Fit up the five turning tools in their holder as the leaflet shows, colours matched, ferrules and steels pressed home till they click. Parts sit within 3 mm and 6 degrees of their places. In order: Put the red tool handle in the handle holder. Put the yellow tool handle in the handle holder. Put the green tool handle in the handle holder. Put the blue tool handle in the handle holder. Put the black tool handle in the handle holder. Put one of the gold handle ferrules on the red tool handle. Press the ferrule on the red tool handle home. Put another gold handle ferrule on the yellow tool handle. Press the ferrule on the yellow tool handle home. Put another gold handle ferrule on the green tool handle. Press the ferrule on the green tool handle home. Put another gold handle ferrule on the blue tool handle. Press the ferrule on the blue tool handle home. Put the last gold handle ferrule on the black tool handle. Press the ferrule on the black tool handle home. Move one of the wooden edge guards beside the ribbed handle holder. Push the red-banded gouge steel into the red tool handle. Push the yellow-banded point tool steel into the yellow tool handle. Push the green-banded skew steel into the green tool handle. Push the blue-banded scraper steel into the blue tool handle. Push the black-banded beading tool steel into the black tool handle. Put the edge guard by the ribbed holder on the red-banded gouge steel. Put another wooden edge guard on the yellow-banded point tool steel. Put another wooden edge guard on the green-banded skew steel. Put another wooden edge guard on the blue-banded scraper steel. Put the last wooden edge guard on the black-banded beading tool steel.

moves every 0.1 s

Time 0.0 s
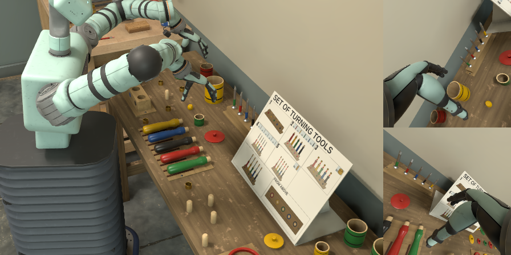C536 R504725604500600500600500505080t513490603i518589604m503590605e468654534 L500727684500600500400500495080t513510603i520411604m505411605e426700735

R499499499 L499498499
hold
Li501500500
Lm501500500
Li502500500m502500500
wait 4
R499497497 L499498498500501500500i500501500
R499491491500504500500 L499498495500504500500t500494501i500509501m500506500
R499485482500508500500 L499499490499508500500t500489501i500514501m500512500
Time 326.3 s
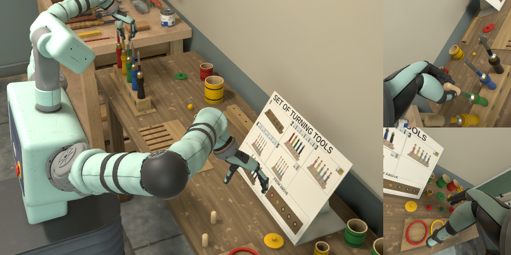C536 R533722494500600500596500474080t513490603i518589604m503590605e485659431 L434722715500600500400500495011t512473604i520451606m505449605e373682655

Lt500501500i500499500m500499500
Lt500501500m500498500
Lt500502500i500498500m500498500
Lt500502500i500497500m500497500
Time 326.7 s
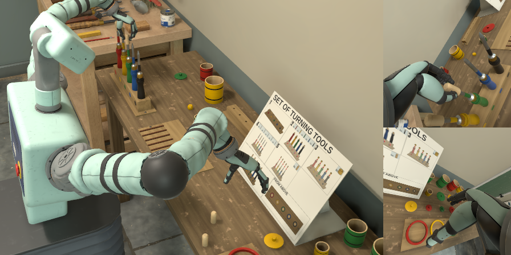C536 R533722494500600500596500474080t513490603i518589604m503590605e485659431 L434722715500600500400500495014t512475604i520449606m505447605e373683655

Lt500506500i500493500m500494500
Lt500508500i500490499m500492500
Lt501506500
hold
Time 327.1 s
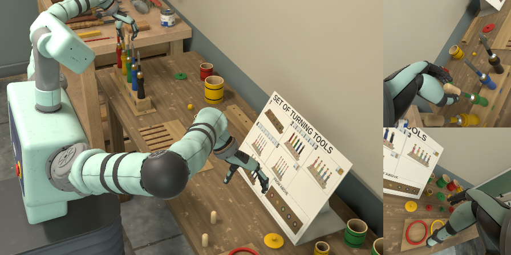C536 R533722494500600500596500474080t513490603i518589604m503590605e485659431 L434722715500600500400500495029t512482605i520441605m505440605e373683655

hold
hold
L500497498
L499487498
L499476498
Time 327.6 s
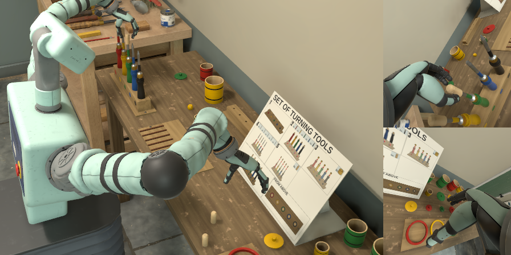C536 R533722494500600500596500474080t513490603i518589604m503590605e485659431 L434718715500600500400500495031t513483604i520439605m505439605e373682655

L501466496
L503460491
L508459480
L514462470500501500500
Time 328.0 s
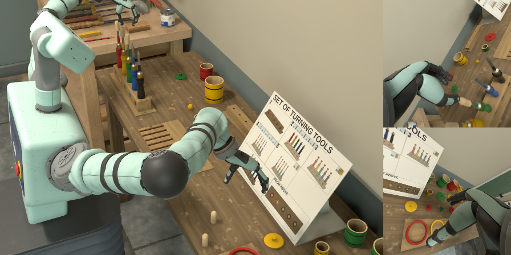C536 R533722494500600500596500474080t513490603i518589604m503590605e485659431 L437702710500600500400500495031t513483604i520439605m505438605e373679654

L518469461
L521478455
L522486453499501500500
L523492452
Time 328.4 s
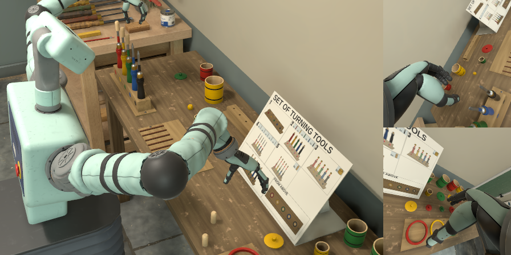C536 R533722494500600500596500474080t513490603i518589604m503590605e485659432 L446694690499600501400499496031t513483604i520439605m505438605e368674652

L524496452499502499500
L524498451
L523500451
L523502451499501499500
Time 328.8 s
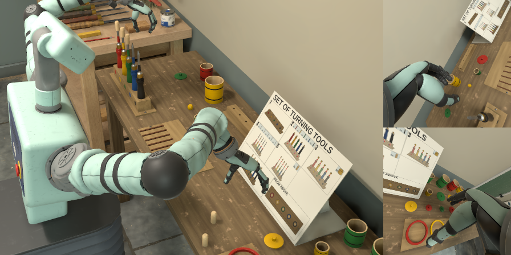C536 R533722494500600500596500474080t513490603i518589604m503590605e485659432 L457694669500600501400500498031t513483604i520439605m505438605e367673651

L524504451
L524506452499501500500
L523507452499502500500e520503506
L523507452
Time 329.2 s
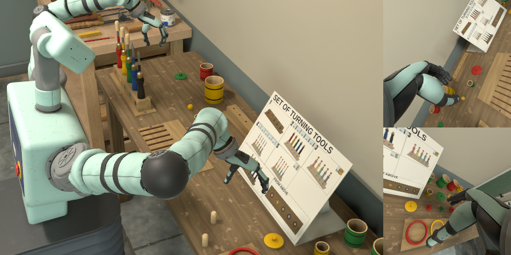C536 R533722494500600500596500474080t513490603i518589604m503590605e485659432 L468697648500600501400500499031t513483604i520439605m505438605e373675653

L523507452
L522508453
L522509453499501499500
L522511453
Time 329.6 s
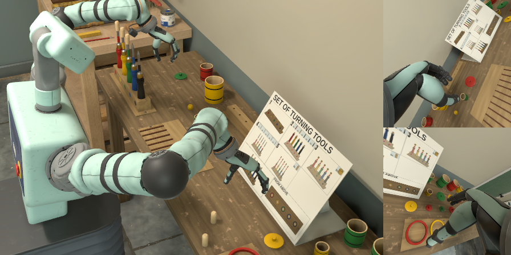C536 R533722494500600500596500474080t513490603i518589604m503590605e485659432 L478702628500600500400500500031t513483604i520439605m505438605e387677656

L522511453500502500500
L522510454
L522511454
L522512454499501499500
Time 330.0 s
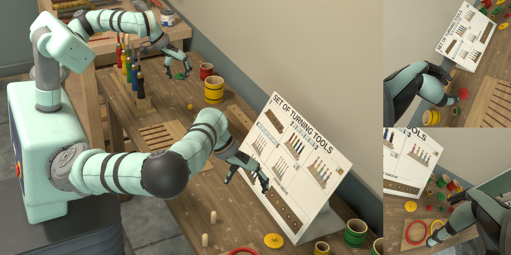C536 R533722494500600500596500474080t513490603i518589604m503590605e485659432 L488707607500600500400500502031t513483604i520439605m505438605e406680654

L521512455
L519512458500501499500
L515510467
L511506477500501499500
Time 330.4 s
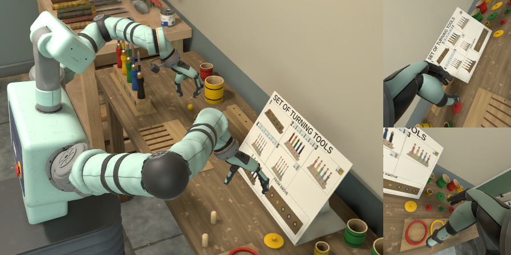C536 R533722494500600500596500474080t513490603i518589604m503590605e485659431 L497713590500600500400500503031t513483604i520439605m505438605e423681647

L505502488
L500500497499501500500
L498499501
hold
